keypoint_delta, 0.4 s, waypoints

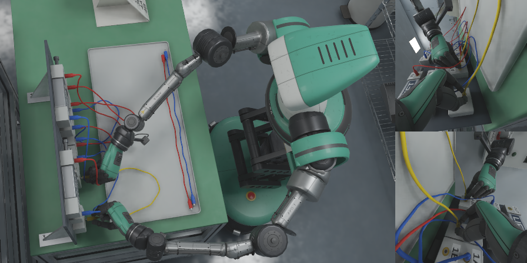R -135 1520 422, -82 52 -22, 21 -8 -97, 1, tips 14 35 125, 16 57 126, 7 45 66, -10 42 59, -22 41 53. L -106 1520 297, -86 51 -4, 16 20 -97, 1, tips 15 -35 125, 16 -57 126, 7 -45 65, -10 -42 58, -22 -41 53. Base. Camera 1592, 12 93 36, 99 -13 0

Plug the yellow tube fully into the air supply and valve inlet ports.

R496501500501499495500500504t501510497i501491497m500500500r500500500l500500500 L495499499500501502501503494t502483495i503516494m500500498r500499498l500499498 B500500500
